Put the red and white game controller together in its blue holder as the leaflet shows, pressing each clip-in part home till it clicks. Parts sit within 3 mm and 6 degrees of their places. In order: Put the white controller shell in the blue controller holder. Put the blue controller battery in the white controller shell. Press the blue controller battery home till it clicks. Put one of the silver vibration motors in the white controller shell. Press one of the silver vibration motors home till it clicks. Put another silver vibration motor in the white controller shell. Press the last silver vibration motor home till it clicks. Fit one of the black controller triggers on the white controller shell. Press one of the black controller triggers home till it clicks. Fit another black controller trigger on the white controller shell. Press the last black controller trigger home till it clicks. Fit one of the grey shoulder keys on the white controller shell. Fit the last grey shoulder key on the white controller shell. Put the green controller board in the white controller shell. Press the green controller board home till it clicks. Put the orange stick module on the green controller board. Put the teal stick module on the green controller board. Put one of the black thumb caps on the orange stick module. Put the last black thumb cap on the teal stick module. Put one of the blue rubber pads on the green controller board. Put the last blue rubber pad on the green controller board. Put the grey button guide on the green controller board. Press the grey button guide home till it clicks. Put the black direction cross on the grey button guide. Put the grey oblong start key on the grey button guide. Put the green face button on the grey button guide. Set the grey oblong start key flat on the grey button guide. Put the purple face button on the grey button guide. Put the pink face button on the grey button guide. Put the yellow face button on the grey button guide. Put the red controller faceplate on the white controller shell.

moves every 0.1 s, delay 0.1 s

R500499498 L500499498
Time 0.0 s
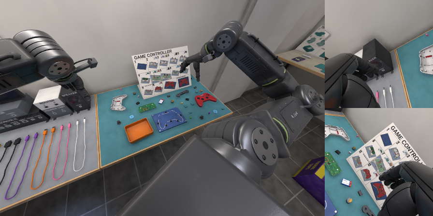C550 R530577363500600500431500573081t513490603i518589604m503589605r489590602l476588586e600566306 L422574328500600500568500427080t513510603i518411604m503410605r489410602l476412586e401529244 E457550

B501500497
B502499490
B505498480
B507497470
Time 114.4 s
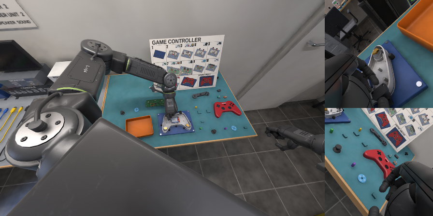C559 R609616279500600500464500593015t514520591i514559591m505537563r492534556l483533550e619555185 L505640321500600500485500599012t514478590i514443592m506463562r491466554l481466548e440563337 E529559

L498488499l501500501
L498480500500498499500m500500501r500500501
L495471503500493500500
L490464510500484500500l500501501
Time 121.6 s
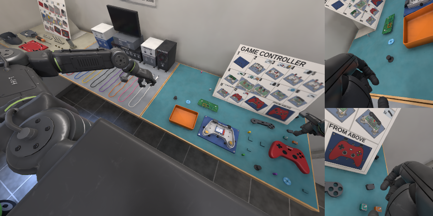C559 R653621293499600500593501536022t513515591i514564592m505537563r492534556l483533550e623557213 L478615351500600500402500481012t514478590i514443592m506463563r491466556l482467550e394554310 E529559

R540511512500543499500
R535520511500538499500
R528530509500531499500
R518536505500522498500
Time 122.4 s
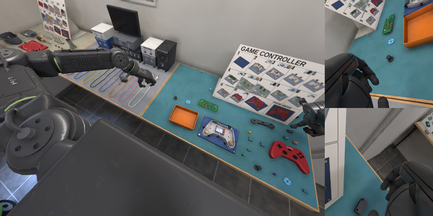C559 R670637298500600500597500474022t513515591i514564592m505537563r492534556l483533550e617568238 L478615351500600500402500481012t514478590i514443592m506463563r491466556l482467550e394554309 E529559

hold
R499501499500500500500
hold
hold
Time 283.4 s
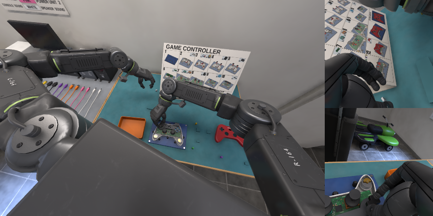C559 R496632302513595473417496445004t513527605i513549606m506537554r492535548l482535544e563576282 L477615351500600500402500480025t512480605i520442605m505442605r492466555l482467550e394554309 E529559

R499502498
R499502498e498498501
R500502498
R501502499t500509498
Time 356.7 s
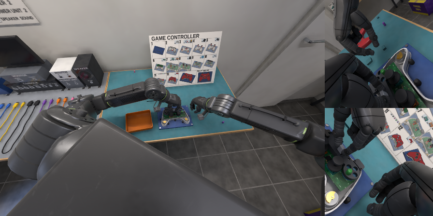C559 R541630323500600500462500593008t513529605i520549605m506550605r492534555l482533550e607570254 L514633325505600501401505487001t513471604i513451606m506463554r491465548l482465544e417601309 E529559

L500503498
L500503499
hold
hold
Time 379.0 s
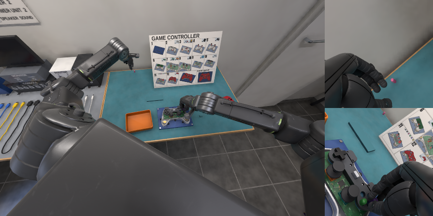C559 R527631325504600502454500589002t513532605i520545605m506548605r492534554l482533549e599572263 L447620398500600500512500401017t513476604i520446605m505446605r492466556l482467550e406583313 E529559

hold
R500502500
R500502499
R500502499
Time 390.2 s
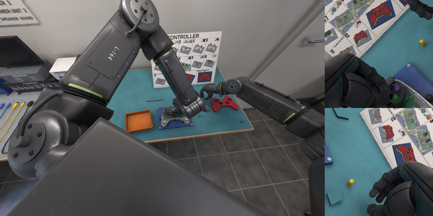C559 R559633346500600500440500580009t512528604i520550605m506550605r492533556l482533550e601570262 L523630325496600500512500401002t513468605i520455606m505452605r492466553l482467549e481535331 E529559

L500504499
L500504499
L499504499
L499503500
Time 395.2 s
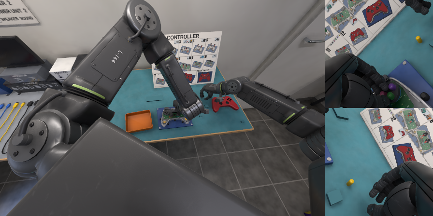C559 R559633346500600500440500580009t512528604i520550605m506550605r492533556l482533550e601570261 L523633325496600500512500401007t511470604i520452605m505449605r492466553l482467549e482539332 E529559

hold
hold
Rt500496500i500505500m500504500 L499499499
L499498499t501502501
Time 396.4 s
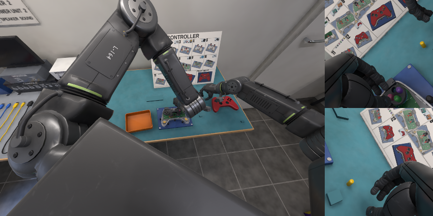C559 R558633346500600500440500580017t512525604i520554605m506554606r492533556l482533550e601570262 L522626325496600500511500401008t512472605i520451605m505451605r492466554l482467549e479532331 E529559

R475500495 L481463510500517499500l500500501e470451490
R469501494 L471467515500525499500e446460497
R471503495 L462477520500533499500e419484506
R478504496 L457486522499537500500e398507509
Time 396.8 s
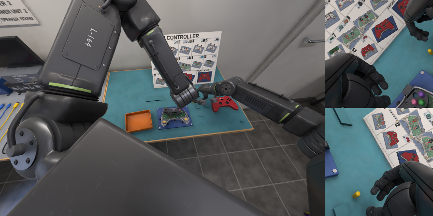C559 R550633345500600500440500580017t512525604i520554605m506554606r492533556l482533550e599569264 L515616330497600500486500401008t513471604i520450605m505451605r492466555l482467550e464519330 E529559

R487503498 L455493524500539500500e382525504
L455495524500540499500e378536490
L455496523500541499500e380545475
L455496523500541499500e390551462
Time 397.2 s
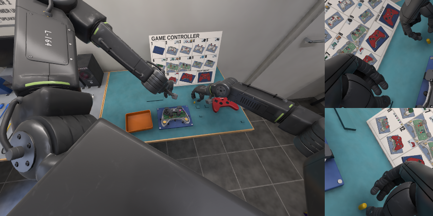C559 R547634344500600500440500580017t512525604i520554605m506554606r492533556l482533550e599570264 L499613339498600500439498420008t513471604i520450605m505451605r492466556l482467550e425528328 E529559

L455496524500541499500e408553455
L456496524500540498500e430547454
L461496523501537498500e453540463
L466497521501534498500e470531473
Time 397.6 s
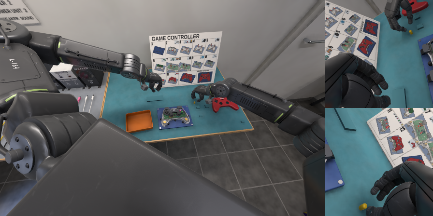C559 R548634344500600500440500580017t512525604i520554605m506554606r492533556l482533550e599570265 L486613346499600499414498450008t513471604i520450605m505451605r492466556l482467550e399544314 E529559

L472500517501529499500e484522485
L477503513500523499500e492513492
L484506508500516499500e497507497
L490507504500510500500e500503501
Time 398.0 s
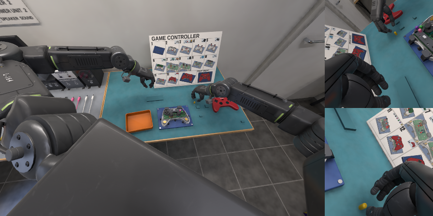C559 R548634344500600500440500580017t512525604i520554605m506554606r492533556l482533550e599570264 L478614351500600500403500476008t513471604i520450605m505451605r492466556l482467550e394550309 E529559

L495505501
L498502500
hold
hold
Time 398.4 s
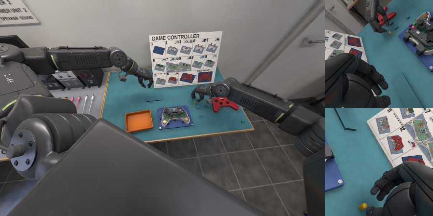C559 R548634344500600500440500580017t512525604i520554605m506554606r492533556l482533550e599570264 L476615352500600500402500480008t513471604i520450605m505451605r492466556l482467550e394551309 E529559

hold
hold
hold
L502499497
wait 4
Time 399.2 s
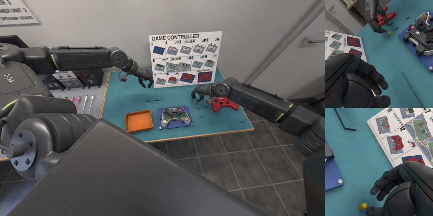C559 R548634344500600500440500580017t512525604i520554605m506554606r492533556l482533550e599570264 L477615352500600500402500480008t513471604i520450605m505451605r492466556l482467550e394551309 E529559

R500504498
R500509498
R500515498
R500517498
R500515498
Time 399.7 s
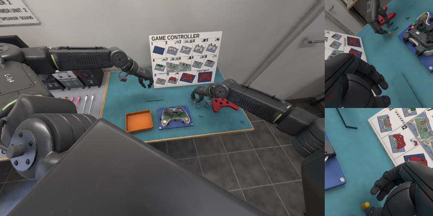C559 R548637344500600499440500580017t512525604i520554605m506554606r492533556l482533550e598572264 L477615352500600500402500480008t513471604i520450605m505451605r492466556l482467550e394551309 E529559

R500511498
R500506498
hold
hold
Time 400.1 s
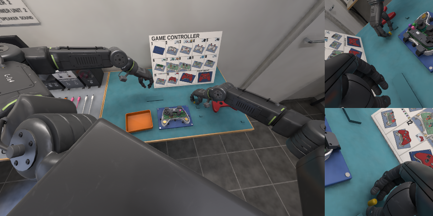C559 R548641344500600499440500580017t512525604i520554605m506554606r492533556l482533550e597574264 L477615352500600500402500480008t513471604i520450605m505451605r492466556l482467550e394551309 E529559

hold
Rt500502500i500497500m500497500
Rt500504500i500495500m500494500
Rt500504500
Rt500504500i500495500m500494500
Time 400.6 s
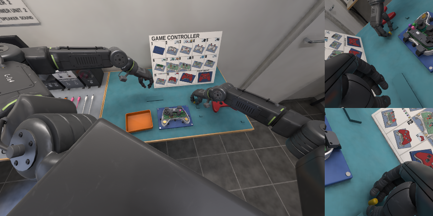C559 R548641344500600500440500580009t512528604i520550605m506549606r492533556l482533550e597574264 L477615352500600500402500480008t513471604i520450605m505451605r492466556l482467550e394551309 E529559

Rt500504500i500495500m500494500
Rt500504500i500495500m500494499
Rt500504500i499494500
Rt500502499i499498499m499499499r500500499
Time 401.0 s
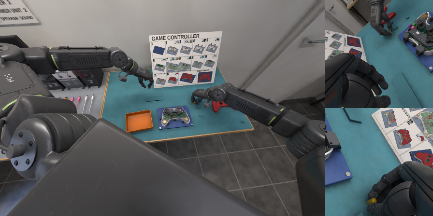C559 R548641344500600500440500580002t512530605i521546606m506543605r492533556l482533550e597574264 L477615352500600500402500480008t513471604i520450605m505451605r492466556l482467550e394551309 E529559

Rl501500499
Rr500500498
Rl500500498
hold
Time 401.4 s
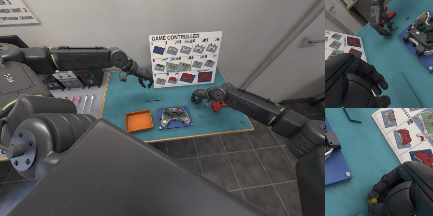C559 R548641344500600500440500580002t512530604i520547605m505543605r492533554l482533548e597574264 L477615352500600500402500480008t513471604i520450605m505451605r492466556l482467550e394551309 E529559

hold
Rt500501500i500499500
Rt500500501i500499500l500500501
Rt500499500i500501500m500501500
Rt500498500i500502500m500502500
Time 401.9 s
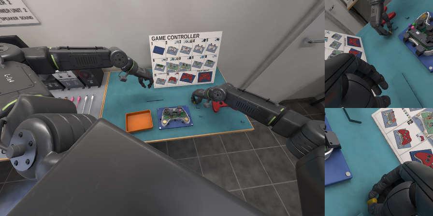C559 R548641344500600500440500580003t512530605i520547606m505544605r492533554l482533548e597574264 L477615352500600500402500480008t513471604i520450605m505451605r492466556l482467550e394551309 E529559

Rt500497499i500503500m500503500
Rt500497500i500503500m500504500
Rt500496500i500506500m500508500r500500501
Rm500507500l501500501
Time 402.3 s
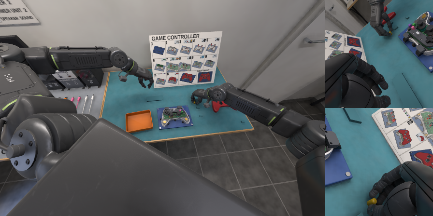C559 R548641344500600500440500580009t512527604i520550606m505547605r492533554l482533549e597574264 L477615352500600500402500480008t513471604i520450605m505451605r492466556l482467550e394551309 E529559

Rt501498500
Rm500503500
Rr500500501
hold
R500498499
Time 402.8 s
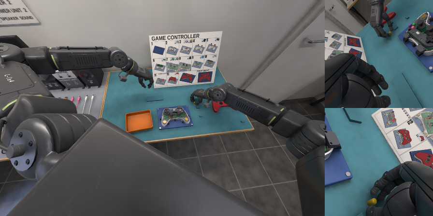C559 R548641344500600500440500580017t513525604i520554606m505554605r492533556l483533550e597574264 L477615352500600500402500480008t513471604i520450605m505451605r492466556l482467550e394551309 E529559

R500496499
R500492499
R501488499
R501485499
R500484498
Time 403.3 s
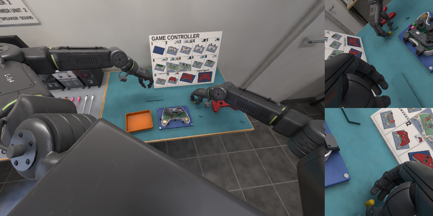C559 R548638344500600500440500580017t513525604i520554606m505554605r492533556l483533550e598572264 L477615352500600500402500480008t513471604i520450605m505451605r492466556l482467550e394551309 E529559

R500487498
R500490498
R500493499
hold
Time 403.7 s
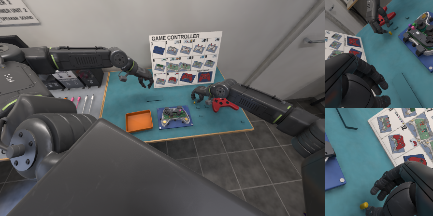C559 R548635344500600500440500580017t513525604i520554606m505554605r492533556l483533550e599570264 L477615352500600500402500480008t513471604i520450605m505451605r492466556l482467550e394551309 E529559

hold
hold
hold
R500504498
R500509497
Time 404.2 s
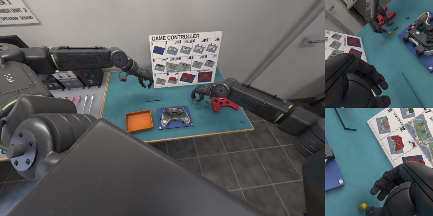C559 R548634344500600500440500580017t513525604i520554606m505554605r492533556l483533550e599570264 L477615352500600500402500480008t513471604i520450605m505451605r492466556l482467550e394551309 E529559

R500514497
R500516497e496506501
R500515498
R500511498
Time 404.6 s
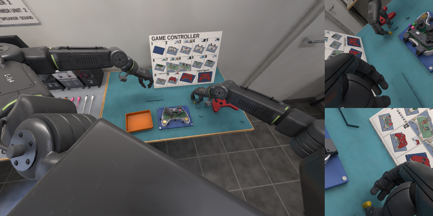C559 R547639343500600500439500580017t513525604i520554606m505554605r492533556l483533550e598573264 L477615352500600500402500480008t513471604i520450605m505451605r492466556l482467550e394551309 E529559

R500506499
R500502499
hold
hold
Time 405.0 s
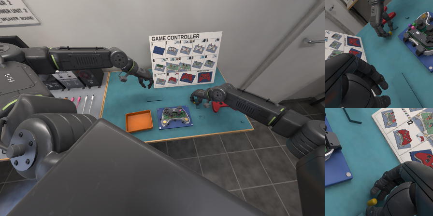C559 R547641344500600500440500580017t513525604i520554606m505554605r492533556l483533550e597574264 L477615352500600500402500480008t513471604i520450605m505451605r492466556l482467550e394551309 E529559

Rt500502501i500496500m501498501
Rt500504501i500494500m501496501
R500499498t500505500i500494500m500495500
Rt500507500i500494500m500494500
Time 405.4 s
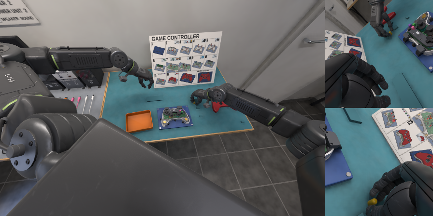C559 R547641343500600500440500580010t513528605i520549606m506551606r492533556l483533550e597574264 L477615352500600500402500480008t513471604i520450605m505451605r492466556l482467550e394551310 E529559

Rt500507500i500494500m500494500
Ri499494500m500495500
Rt500503499i499496499m500498499
Rt500504498i499498498r500501499l500500499
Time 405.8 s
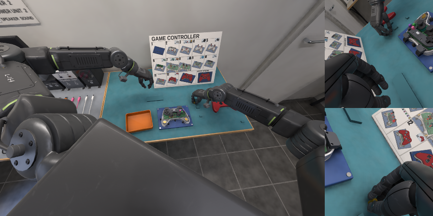C559 R547641343500600500440500580002t513531606i520545606m506547606r492533556l483533550e598574264 L477615352500600500402500480008t513471604i520450605m505451605r492466556l482467550e394551310 E529559

Ri499499499r500501498
hold
Ri500499500l500500499
hold
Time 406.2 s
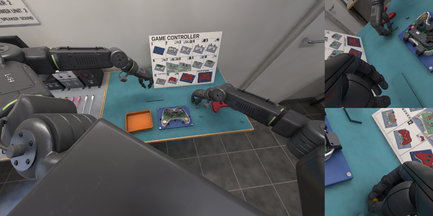C559 R547641343500600500440500580002t513532605i520546606m506548606r492534554l482533549e598574264 L477615352500600500402500480008t513471604i520450605m505451605r492466556l482467550e394551310 E529559

hold
R501497498
R500492498
R499482497501501500500
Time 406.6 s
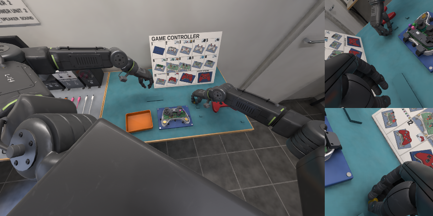C559 R547641343500600500440500580002t513532605i521545606m506548606r492534554l482533548e598573264 L477615352500600500402500480008t513471604i520450605m505451605r492466556l482467550e394551309 E529559

R496473496501503500500
R487467489500509500500
R476465482500516500500
R465470474500523500500
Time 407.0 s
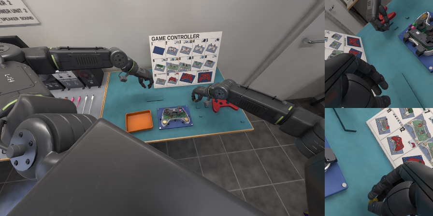C559 R544631341500600500446500584002t513532605i521545606m506548606r492534554l482533548e600568263 L477615352500600500402500480008t513471604i520450605m505451605r492466556l482467550e394551309 E529559

R459476470500527500500
R458486470501528500500
R461494473501526500500e483511513
R469504478501521501500e483513512
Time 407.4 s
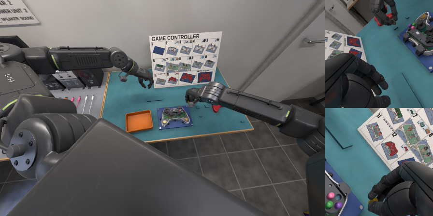C559 R531626331501600500474500597002t513532605i521545606m506548606r492534554l482533548e598569266 L477615352500600500402500480008t513471604i520450605m505451605r492466556l482467550e395551310 E529559

R477511484501515501500e484516509
R486514489500509500500e489514505
R493513493e492511503
R498509496
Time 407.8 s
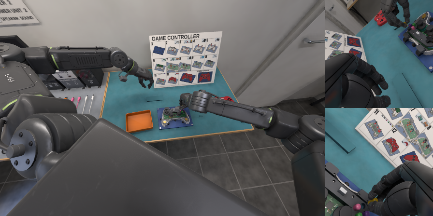C559 R525629327501600500487500599002t513532605i521545606m506548606r492534554l482533548e594573268 L477615352500600500402500480008t513471604i520450605m505451605r492466556l482467550e395551310 E529559

hold
hold
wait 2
R500501499
R500503499
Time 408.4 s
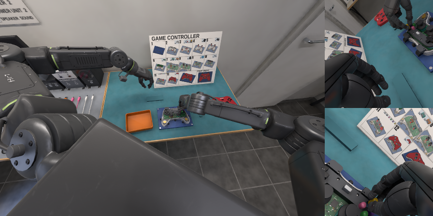C559 R525631327501600500487500599002t513532605i521545606m506548606r492534554l482533548e594574268 L477615352500600500402500480008t513471604i520450605m505451605r492466556l482467550e395551310 E529559

R500504498
R500504499
R501503499
R501502500
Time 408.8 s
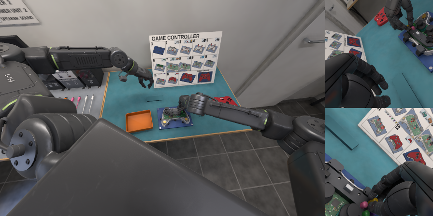C559 R525632327501600500487500599002t513532605i521545606m506548606r492534554l482533548e593575268 L477615352500600500402500480008t513471604i520450605m505451605r492466556l482467550e395551310 E529559

R501502499
R500502499
R500502498
R500503499
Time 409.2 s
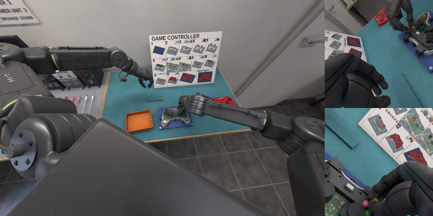C559 R525633327501600500487500599002t513532605i521545606m506548606r492534554l482533548e593575268 L477615352500600500402500480008t513471604i520450605m505451605r492466556l482467550e395551310 E529559

R500503499
R500503499
R500504498
hold
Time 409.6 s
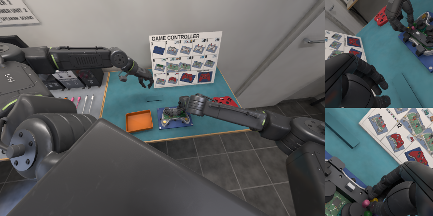C559 R525633328501600500487500599002t512532605i520545606m506548606r492534554l482533548e593576268 L477615352500600500402500480008t513471604i520450605m505451605r492466556l482467550e395551310 E529559

R501499499
hold
hold
hold
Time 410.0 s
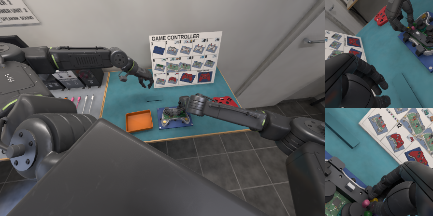C559 R525633328501600500487500599002t512532605i520545606m506548606r492534554l482533548e593576268 L477615352500600500402500480008t513471604i520450605m505451605r492466556l482467550e395551310 E529559

hold
hold
R500500499
Rt501502499
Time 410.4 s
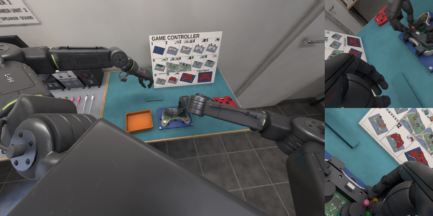C559 R525633328501600500487500599002t513532605i520545606m506548606r492534554l482533548e593576268 L477615352500600500402500480008t513471604i520450605m505451605r492466556l482467550e395551310 E529559

Rt500501500m500499500
Rt500499500i500501500m500501500
Ri500502500
Rt500498500i500503500m500502500
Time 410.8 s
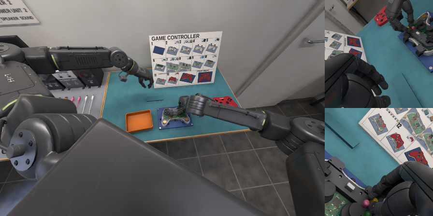C559 R525633328501600500487500599003t512531605i520545606m506548606r492534554l482533548e593576268 L477615352500600500402500480008t513471604i520450605m505451605r492466556l482467550e395551310 E529559

Rt500497500i500503500m500503500
hold
Rt500496500
Rm500499500
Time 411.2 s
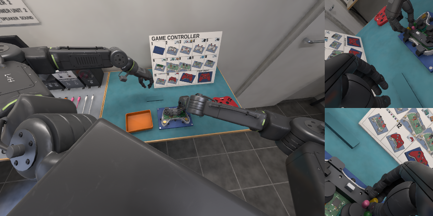C559 R525633328501600500487500599006t512531604i520548606m506551606r492534554l482533548e593576268 L477615352500600500402500480008t513471604i520450605m505451605r492466556l482467550e395551310 E529559

R500499498t500496501m500499500
Rt500495501
R500498498
R501497499
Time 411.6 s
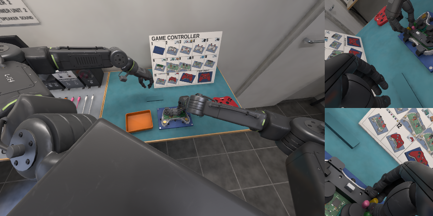C559 R524633327501600500487500599007t512530604i520549606m506550606r492534554l482533548e593576267 L477615352500600500402500480008t513471604i520450605m505451605r492466556l482467550e395551309 E529559

R501496498t500494502
R501495498
R500493498
R501490498
